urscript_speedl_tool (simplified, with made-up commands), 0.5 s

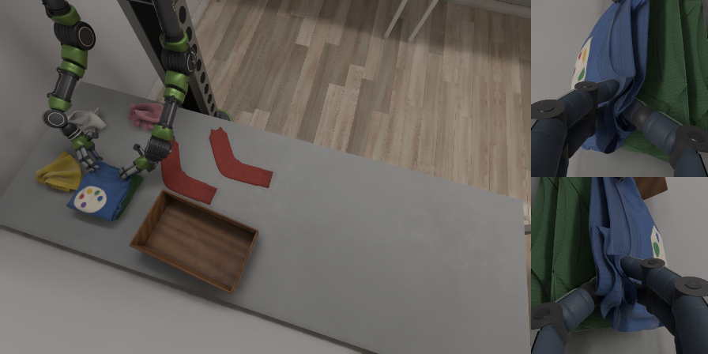R -716 984 398, 50 29 -82, -12 -91 -40, 1, tips 0 -9 146, 12 8 147, -12 10 147. L -588 984 361, -86 30 -42, 12 91 40, 0, tips 0 6 145, 12 -7 147, -12 -9 148. Base. Camera 1835, 1 94 34, 100 -1 0

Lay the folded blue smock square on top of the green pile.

right: speedl(in_tool([0.000, -0.014, -0.001, -0.04, 0.00, -0.05]), a=5)
right: rq_move(255)
right: set_thumb([0.000, 0.000, 0.000])
right: set_index([0.000, 0.000, 0.000])
right: set_middle([0.000, 0.000, 0.000])
left: speedl(in_tool([-0.001, 0.014, -0.001, 0.06, 0.00, 0.06]), a=5)
left: rq_move(255)
left: set_thumb([0.000, 0.000, 0.000])
left: set_index([0.000, 0.000, 0.000])
left: set_middle([0.000, 0.000, 0.000])
set_base([0.000, 0.000, 0.000])
